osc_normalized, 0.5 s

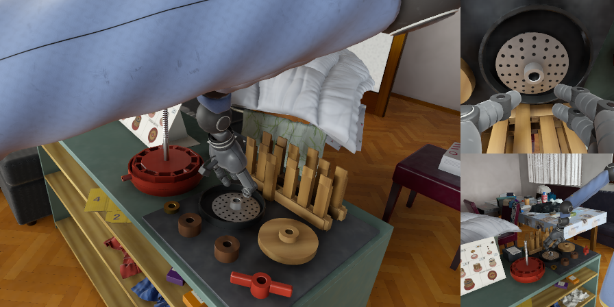R 760 -48 87, 44 12 -89, -3 99 12, 46, tips 0 -35 177, 15 33 178, -15 33 178. Base. Camera 229 -636 600, 57 68 -47, 78 -62 6

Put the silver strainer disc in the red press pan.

[-0.007, 0.004, -0.056, 0.007, -0.012, 0.000, 0.38, 0.000, 0.000, 0.000, 0.000, 0.000, 0.000, 0.000, 0.000, 0.000, 0.000, 0.000, 0.000]
